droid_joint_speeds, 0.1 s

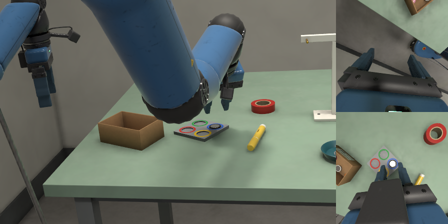R joints -1 29 71 16 -75 -34, 700 -144 71, 41 28 -87, 56 -83 0, 35. L joints 4 29 86 0 -114 114, 594 248 121, 2 -1 -100, -89 -46 -1, 94. Torso joints 677. Camera -401 -494 480, 86 37 -34, 36 -93 -10

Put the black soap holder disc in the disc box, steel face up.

[0.00, -0.03, -0.11, 0.01, 0.13, -0.04, 0.63, -0.01, -0.08, 0.00, 0.00, 0.08, 0.01, 0.00, 0.034]
